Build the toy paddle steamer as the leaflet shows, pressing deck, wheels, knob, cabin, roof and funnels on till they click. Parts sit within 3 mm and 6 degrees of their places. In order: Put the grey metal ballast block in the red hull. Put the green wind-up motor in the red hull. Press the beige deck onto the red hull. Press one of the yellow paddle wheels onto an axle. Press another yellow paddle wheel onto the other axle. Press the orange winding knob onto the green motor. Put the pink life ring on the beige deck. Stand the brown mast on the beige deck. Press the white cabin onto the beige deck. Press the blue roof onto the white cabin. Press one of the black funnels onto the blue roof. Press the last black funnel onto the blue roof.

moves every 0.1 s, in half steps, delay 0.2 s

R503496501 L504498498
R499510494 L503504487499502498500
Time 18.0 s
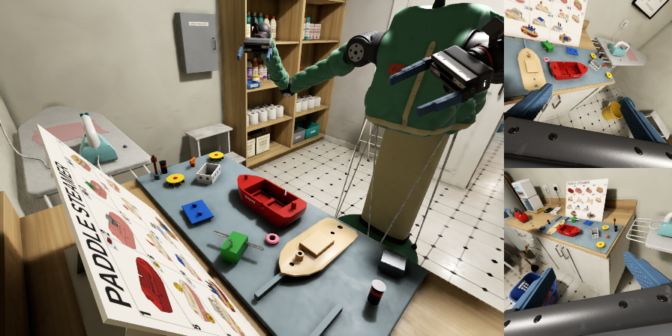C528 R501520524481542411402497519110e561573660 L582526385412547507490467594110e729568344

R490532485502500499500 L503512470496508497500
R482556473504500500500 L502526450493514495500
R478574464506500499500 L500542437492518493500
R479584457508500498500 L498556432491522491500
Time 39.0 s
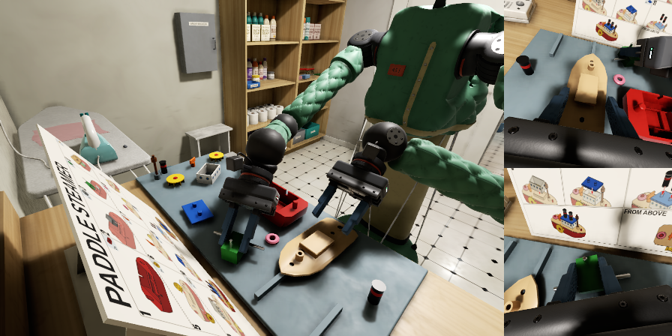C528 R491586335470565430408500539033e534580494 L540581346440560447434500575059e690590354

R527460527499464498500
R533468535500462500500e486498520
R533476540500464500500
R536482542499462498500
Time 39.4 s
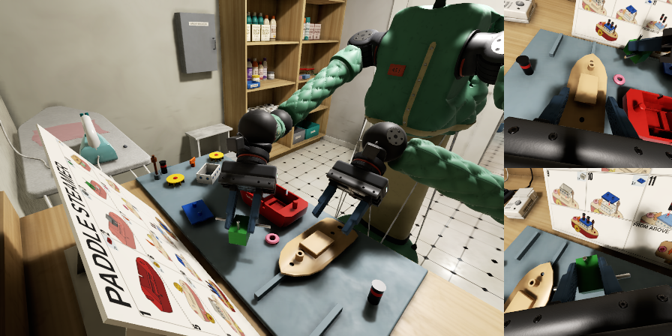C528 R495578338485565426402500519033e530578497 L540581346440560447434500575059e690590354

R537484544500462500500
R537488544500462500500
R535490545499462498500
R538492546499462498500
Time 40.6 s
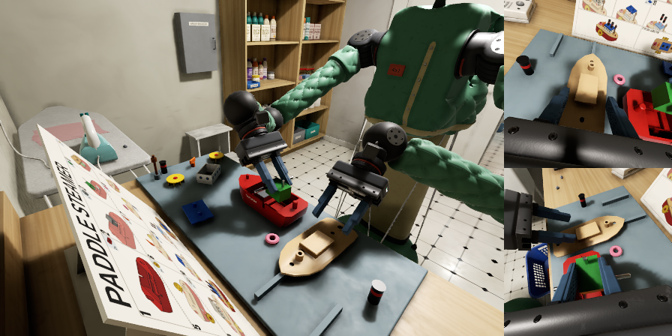C528 R518574366545566439419500441033e522581515 L540581346440560447434500575059e690590354

hold
R502496504500500500500
hold
hold
R499498503500498500500
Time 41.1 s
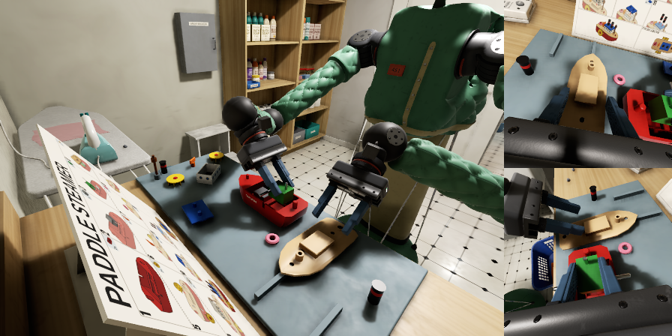C528 R520577368549566443424500435033e523582516 L540581346440560447434500575059e690590354

R497502504
R499504503
R499506503
R501508502
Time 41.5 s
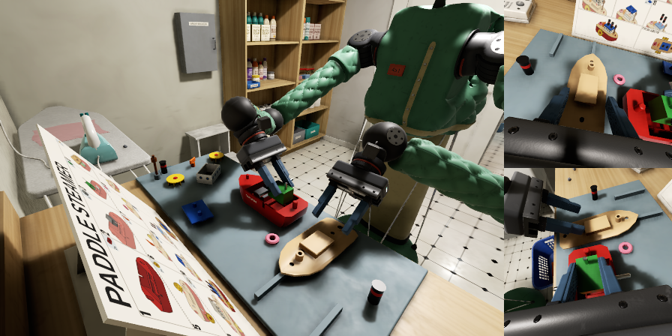C528 R519578368550566443425500434033e523582516 L540581346440560447434500575059e690590354

R502508504
R502506504
R499506503
R499508503
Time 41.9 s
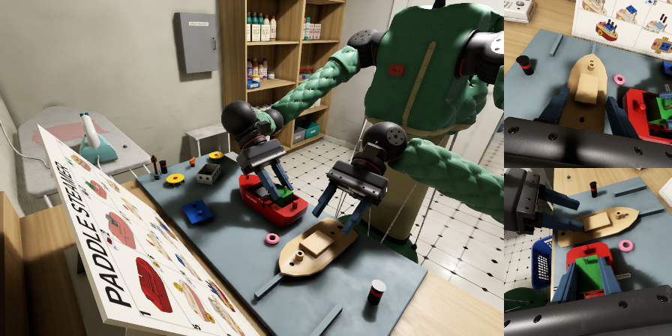C528 R520580368550566443424500434033e523583516 L540581346440560447434500575059e690590354

R502508504
R502508504
R500508504
R499508503
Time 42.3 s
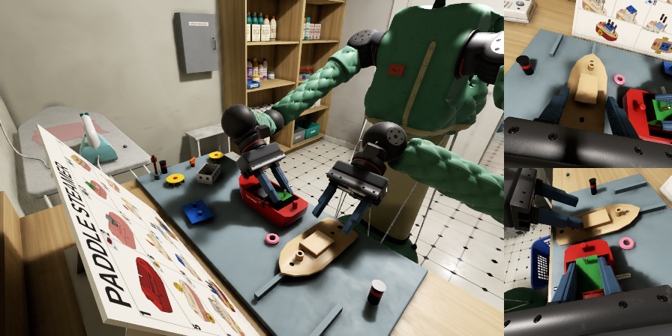C528 R520582368550566443424500434033e524584517 L540581346440560447434500575059e690590354

R501508502
R502508504
R502508504
R501504502
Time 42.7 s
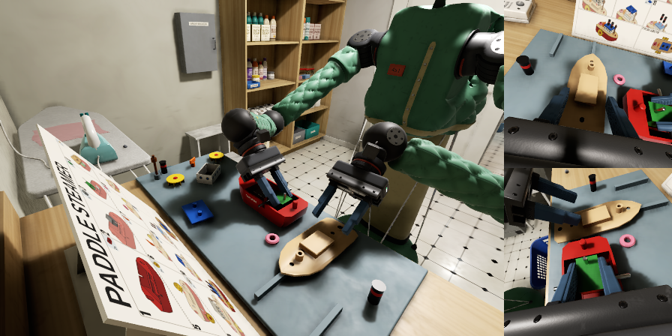C528 R520585368550566443425500434033e524585517 L540581346440560447434500575059e690590354

R501500502
hold
hold
R499498503499500498510 L488506495e485498501
R499498503499500498509 L479516484500498500500e480492496
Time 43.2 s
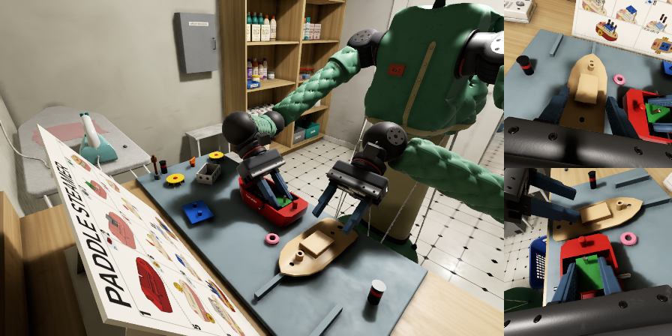C528 R520586368549566443424500434033e524585517 L540581346440560447434500575059e690590354

L474522479e479488494
L474522479e480488496
L479516484e481492498
L486512489e484496499
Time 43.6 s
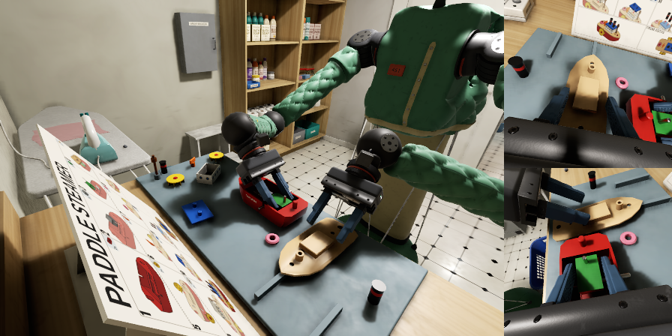C528 R519587368550565443424501434042e524585517 L535586342440560447433500574059e687587352

R502496504 L494504496
L498498501
hold
L500496504500500500460
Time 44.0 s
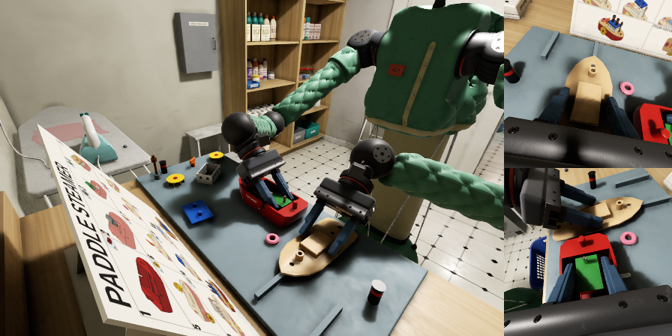C528 R519586368550565443424500434042e524585517 L532588339440560447433500574059e686586352

L502496504500500500460
L501496502500500500460
L501496502500500500460
L499496503498500501490
L500496504498500501490
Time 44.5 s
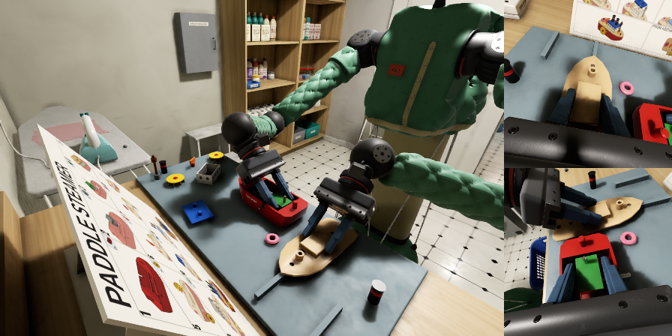C528 R519586368550565443424501434042e524585517 L532588339440560447433500574040e686586352

L500496504500500500490
hold
L501496502
hold
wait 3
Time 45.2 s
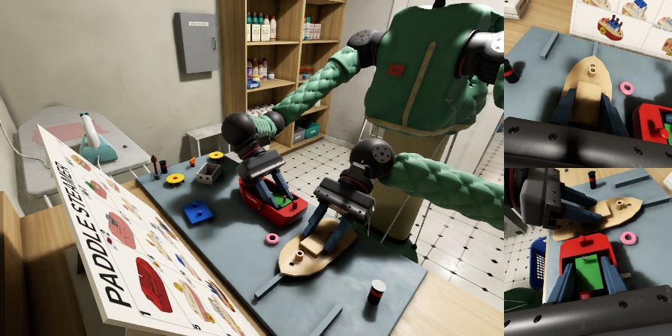C528 R519586368550565443424500434042e524585517 L532588339440560447433500574040e686586352

R495476512 L498476505500510500500
R486456520500502500526e494488496 L497456508500522500500
R478446533500514500500 L496448511500530500500
R473452545500524500500 L494452514500536500500
R469466555500530500500 L489454519501538497500
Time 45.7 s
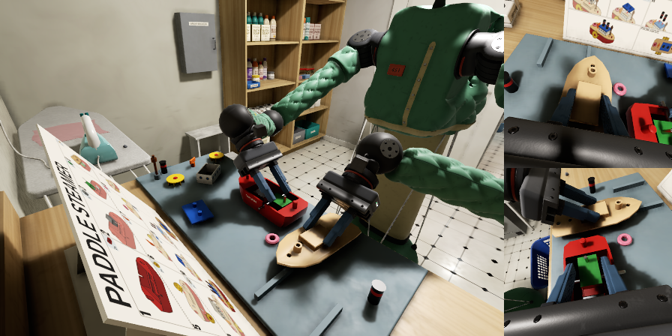C528 R517579372547565441422501438048e522584520 L532582340434560455444500583040e689581349

R466482563500534500500 L486454525501538497500
R467492565500536500500 L484462530500536500500
R468496567500536500500e500522567 L481466534500538500500
R470496566500534500500e504522563 L478474537501538497500
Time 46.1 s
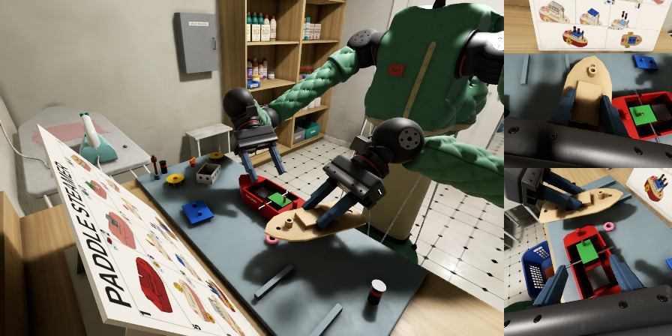C528 R510575383533566432410500456068e520585532 L529574344426561473466500594040e691575345

R469498569500534500500 L477476540501538497500
R469498569500534500500 L477482545500536500500
R469498569500534500500 L477486545500536500500
R467498570500534500500 L476490545499538498500
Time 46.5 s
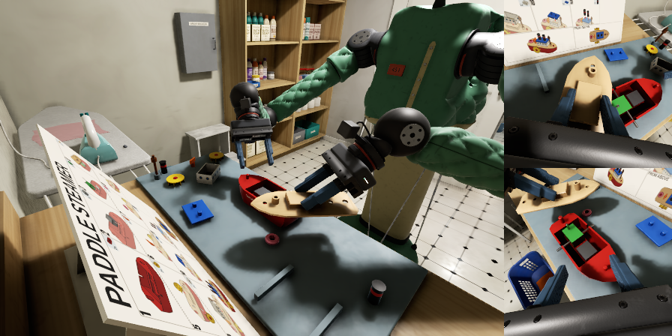C528 R502575399512566425401500485068e519590553 L523569353422562498497500600040e688569342

R467496570500534500500 L476492545499538498500
R470498570500536500500e511514550 L476496547499538498500
R468498571501536502500e514514547 L477496545500538500500
R468500571501534502500 L478498546500538500500
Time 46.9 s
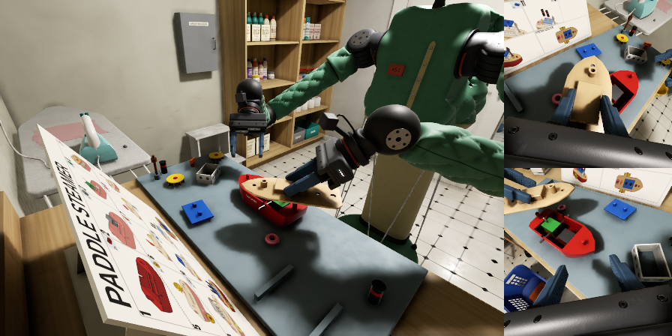C528 R495575414492566425401500511068e521592567 L518568362425563520526501597040e681566342

R470500570500534500500 L480500545499536498500
R470500570500534500500 L479502544499536498500
R469500569500534500500 L480502541499536498500
R469504573502536499500 L481506543499538498500
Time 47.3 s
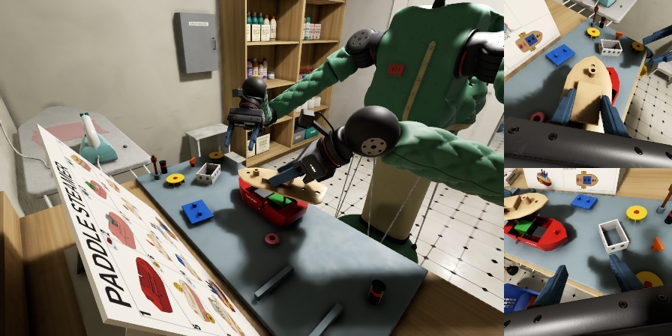C528 R489575427475566429406500534068e523594576 L514568371432564537548500587040e674566344

R470508570502536499500 L484512539499536498500
R468514567500534500500 L491522527500530500500
R469518555501532502500 L498528514500522500500
R471522532503526501500 L503518505
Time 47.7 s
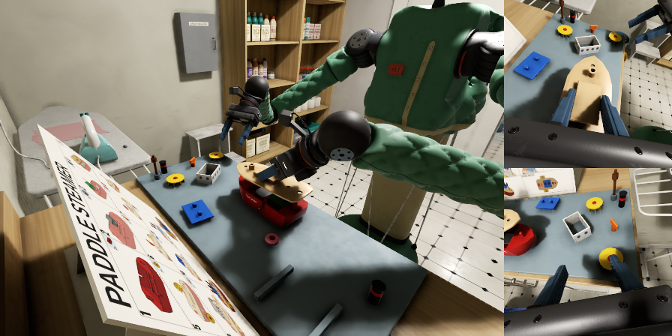C528 R481578444456566439420501560068e527596588 L509572380447564555572500569040e661567348

R477522507500516500500 L503504501
R487512497500508500500
R499502498
hold
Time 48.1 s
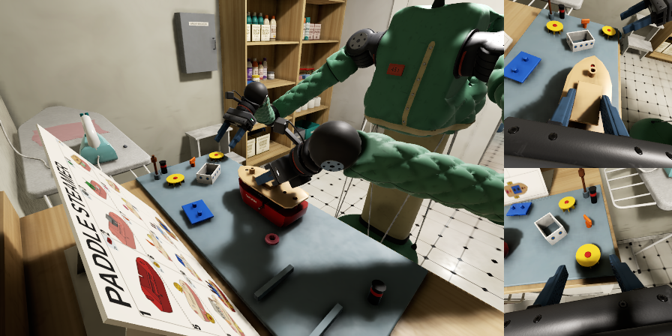C528 R475582448448566447429500570068e529599589 L509575380450565558575500566040e660568349

hold
hold
L503496501500502500500
R504496498
R505496496
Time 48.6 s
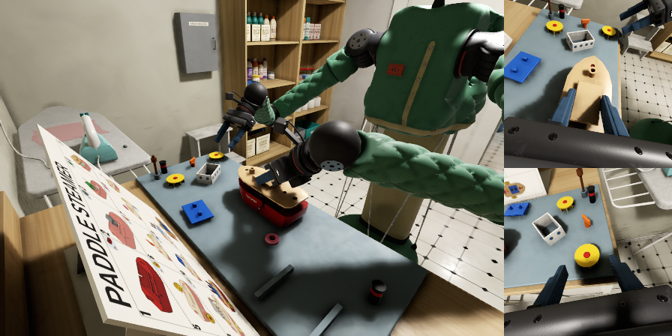C528 R475583448447566447429500570068e529599589 L509575381450565558575500566040e660568349

hold
hold
hold
L502496499498498501500
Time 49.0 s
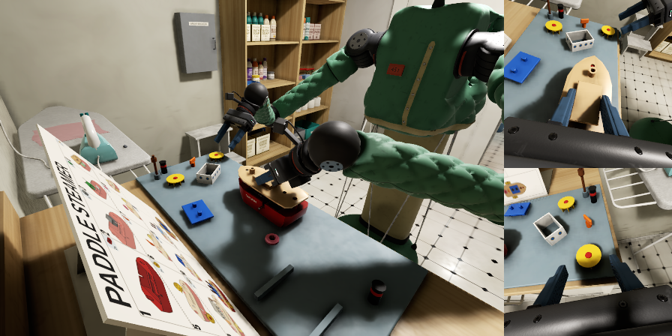C528 R475582447448566447429500570068e529599588 L509575381450565558576500565040e660568349

L504498498
L504502500498498501500
L504506500
L503506501
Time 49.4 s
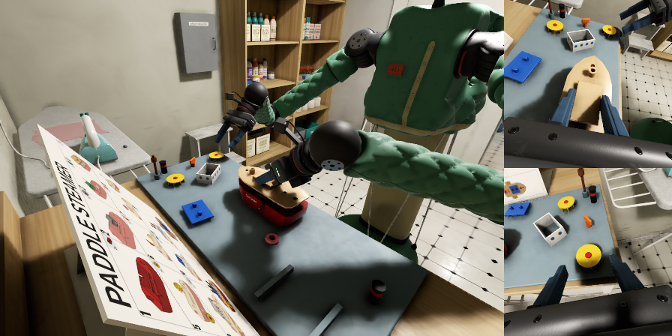C528 R475582447448566447429500570068e529599588 L509576380449565557575501566040e660568349

L502508499
L503508501
L503508501
L502510499
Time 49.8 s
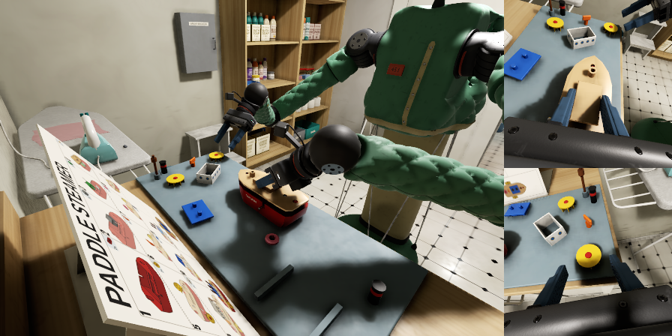C528 R475582447448566447429500570068e529599588 L509578380449565557575501566040e661569349

L503508501
L503506501
L503502501
hold
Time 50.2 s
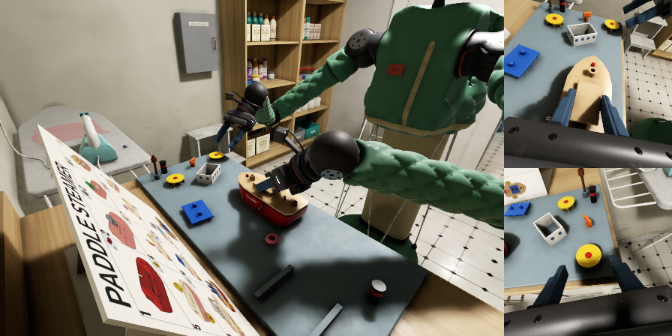C528 R475582447448566447429500570068e529599588 L509580380449565556575501566040e661570349

hold
L501508502
L501516502
L501524502
L499532503
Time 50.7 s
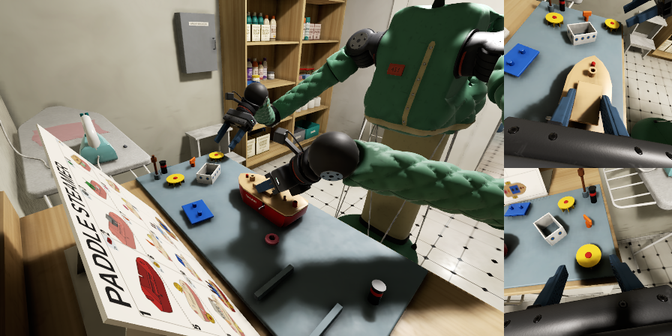C528 R476582447448566447429500570068e529599588 L509581380450565557575500566040e661570350

L500538504
L500542504
hold
hold
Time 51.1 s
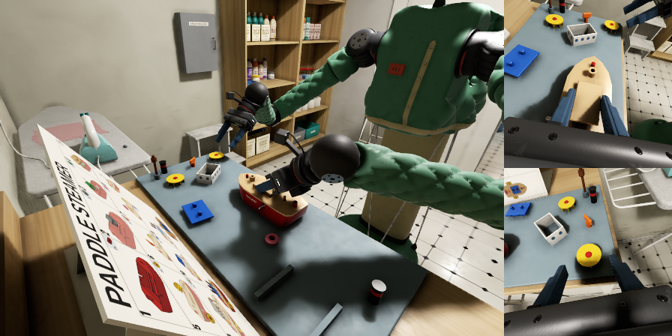C528 R476582448447566447429500570068e529599588 L509581380448564557575501566040e661571350

hold
hold
L501524502
L503510501
L503504501
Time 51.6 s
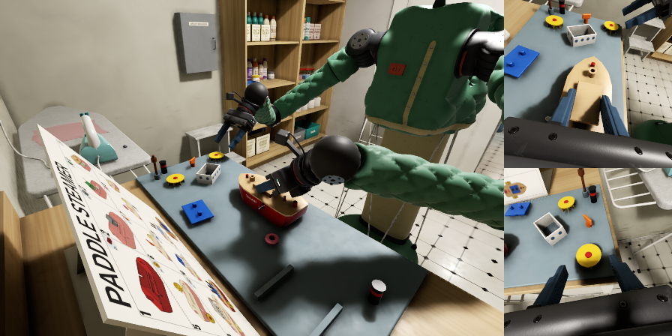C528 R476583447448566447429500570068e529599588 L509581380448563558575501566040e661572350

L502498499496498497500
L502490499496490497500
L501482497496482497500
L501482497497474499500
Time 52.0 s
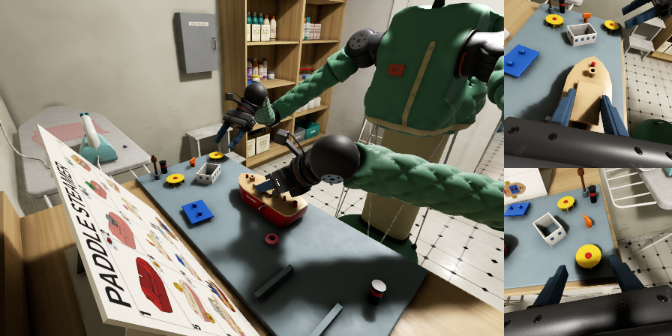C528 R475583447448566447429500570068e529599588 L509581380448564557574501567040e661571350

L500484496499468503500
L498490496501466502500
L496492497500466500500
L496496495500466500500
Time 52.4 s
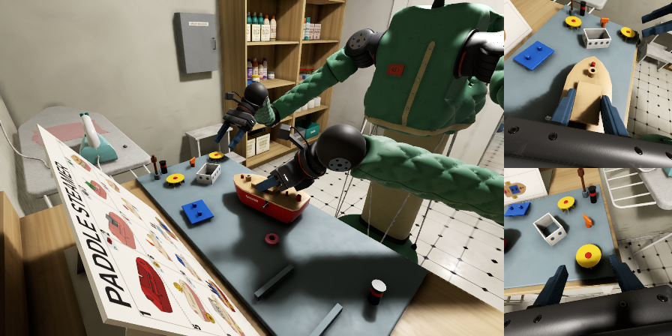C528 R476582447447566447429500570068e529599588 L508578379437565542556501583040e666570347

L496496495500466500500
L496496495500466500500
L497496495500466500500
L498496496500466500500
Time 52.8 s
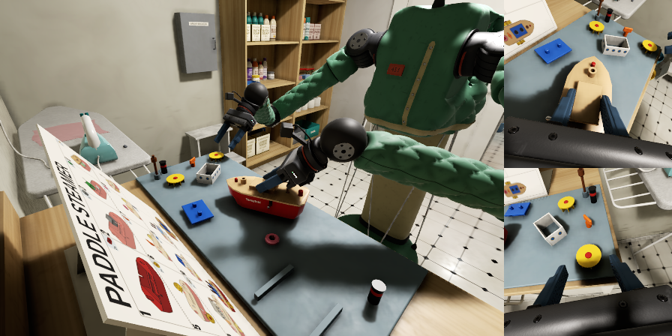C528 R475582447448566447429500570068e529599588 L507578378429565526536501593040e668570347

L498496496501466502500
L498496496501466502500
L499496494500464500500
L498494496500466500500
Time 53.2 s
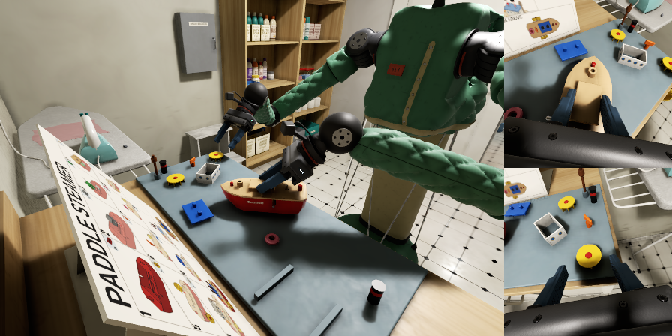C528 R475582447448566447429500570068e529599588 L505578377424565504507501600040e667573349

L498496496500466500500
L500496496500466500500
L502496495500466500500
L503498496500466500500
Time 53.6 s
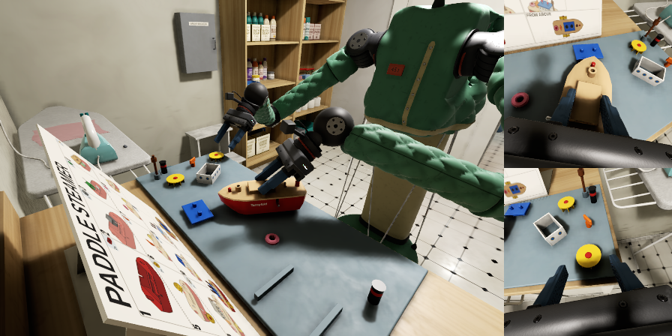C528 R475582447448566447429500570068e529599588 L505578375426565484480501598040e663577352

L503500496498466501500
L501508497498474501500
L501514497500484500500
L502510499
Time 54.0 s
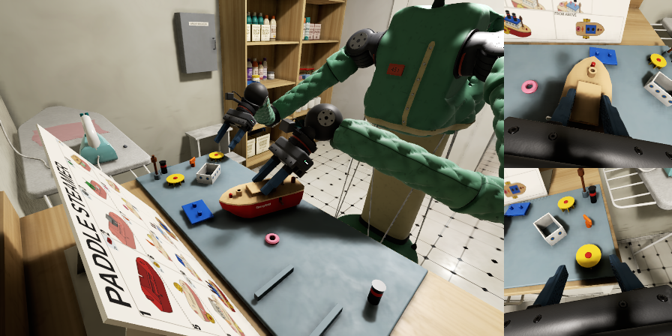C528 R475582447448566447429500570068e529599588 L504579374432565467458502591040e657581357

L503502501500498500500
hold
hold
L503496501500500500500
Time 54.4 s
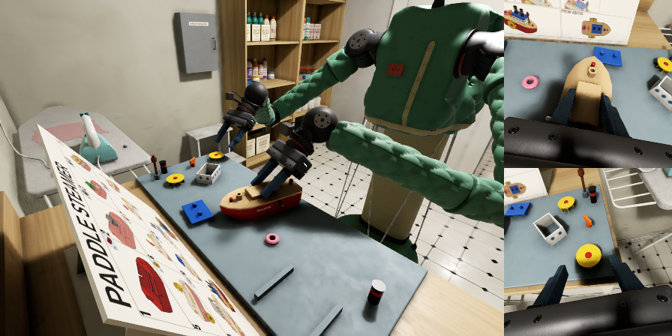C528 R476582447448566447429500570068e529599588 L504581375432564464455501589040e657582358

hold
hold
hold
L504496500
hold
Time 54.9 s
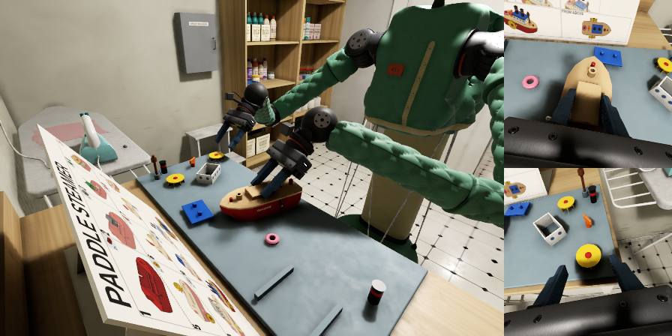C528 R475582447448566447429500570068e529599588 L504581375432564464454501589040e657582358

hold
hold
L503494501500500500510
L503496501500500500509
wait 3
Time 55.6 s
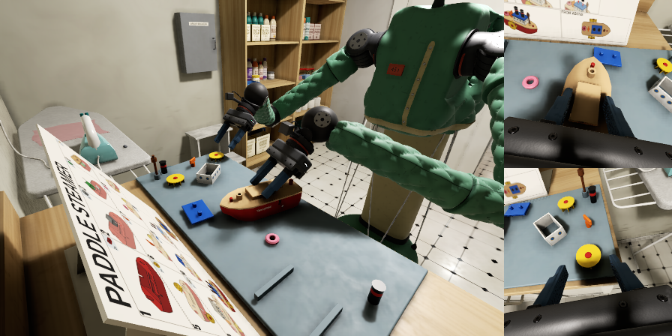C528 R475582447448566447429500570068e529599588 L504580375432564464455501589050e657582358

hold
hold
L508488503502500499500
L516472505501502497519
L502464517501506497500
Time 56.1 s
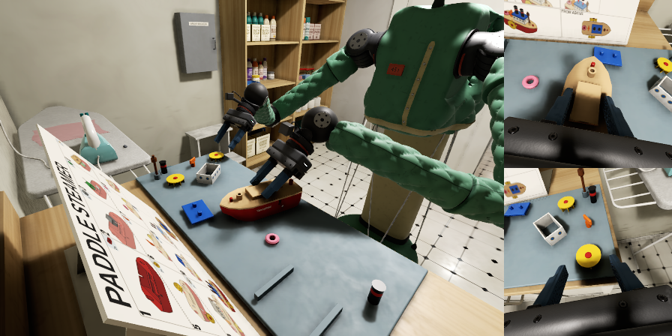C528 R475583447448566447429500570068e529599588 L504580375432564464455501589049e657582358

L472466534503510496500
L442478544503514496500
L423492547503516496500
L418502547503518496500
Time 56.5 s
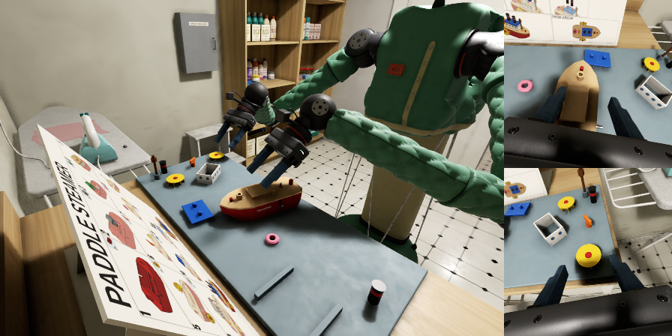C528 R476582447447566447429500570068e529599588 L501574380432566469460501592068e653579358

L416504548501518497500
L419504544501518497500
L419506544503518496500
L417506543503518496500
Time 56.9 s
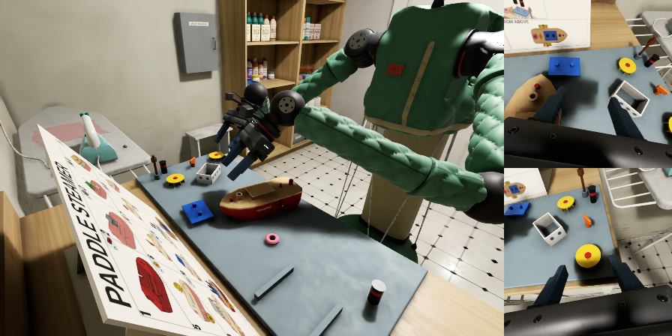C528 R475583447448566447429500570068e529599588 L480576391431569480474501596068e634575366

L418510542501518497500
L424512540501516497500
L435512532501514497500
L448512521501512497500
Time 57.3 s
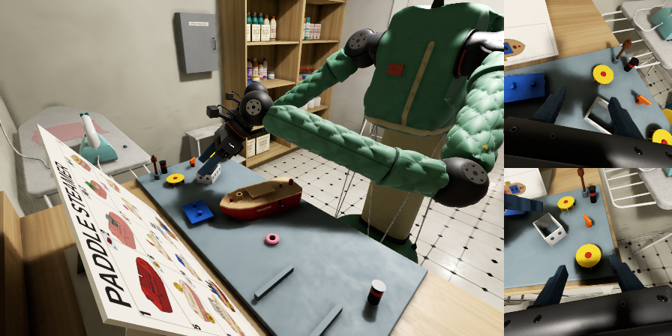C528 R475583447448566447429500570068e529599588 L461579400431572490486500599068e619570375

L464514509
L481512503500504500500
hold
hold
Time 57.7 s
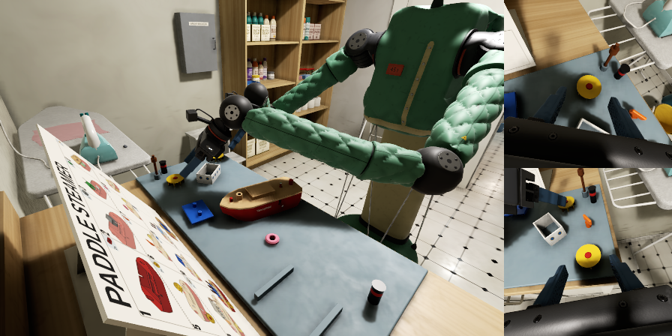C528 R475583447448566447429500570068e529599588 L452582404432573495493500600068e611568381

hold
hold
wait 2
L505496497
L507496496
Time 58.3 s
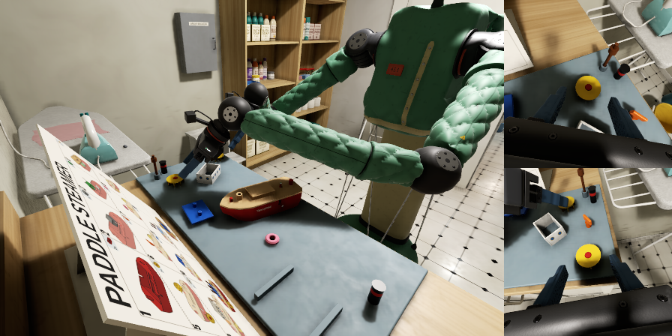C528 R475582447448566447429500570068e529599588 L452582403432573495493500600068e611568381

hold
hold
hold
R494508492 L489508501
R484518481 L474518502501498502500
